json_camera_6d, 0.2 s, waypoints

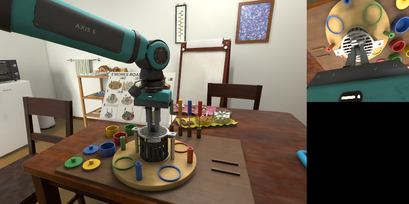R 1 80 551, 2 96 27, -94 -7 35, 13. Camera 359, -3 -96 -27
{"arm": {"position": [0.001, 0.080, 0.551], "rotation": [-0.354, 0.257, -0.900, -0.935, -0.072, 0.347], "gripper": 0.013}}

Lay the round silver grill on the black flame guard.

{"arm": {"position": [0.001, 0.092, 0.554], "rotation": [-0.356, 0.255, -0.899, -0.934, -0.072, 0.349], "gripper": 0.007}}
